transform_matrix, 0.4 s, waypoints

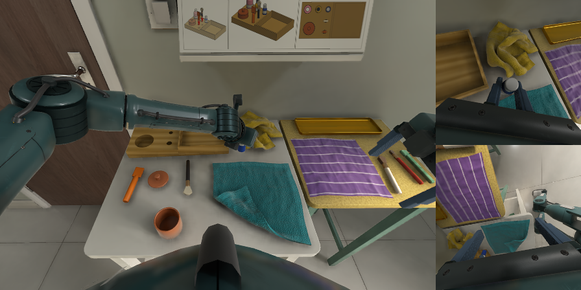R 348 -355 206, 9 17 -98, -100 0 -9, 110. L 571 -81 92, 55 -31 -77, -48 -88 1, 26. Base. Head 0 46. Camera 110 0 538, 70 0 -72, 0 -100 0
right matrix: 0.016 -0.996 0.086 0.348 -0.985 -0.001 0.171 -0.355 -0.171 -0.087 -0.981 0.206; gripper: 0.110
left matrix: 0.680 -0.482 0.553 0.571 -0.368 -0.876 -0.312 -0.081 0.635 0.008 -0.773 0.092; gripper: 0.026
base: 0.000 0.000 0.000
head: 0.000 0.798

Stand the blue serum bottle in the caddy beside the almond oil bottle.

right matrix: 0.016 -0.996 0.086 0.348 -0.985 -0.001 0.171 -0.354 -0.170 -0.087 -0.982 0.206
left matrix: 0.752 -0.286 0.594 0.600 -0.215 -0.958 -0.188 0.028 0.623 0.014 -0.782 0.117; gripper: 0.020
head: 0.000 0.797
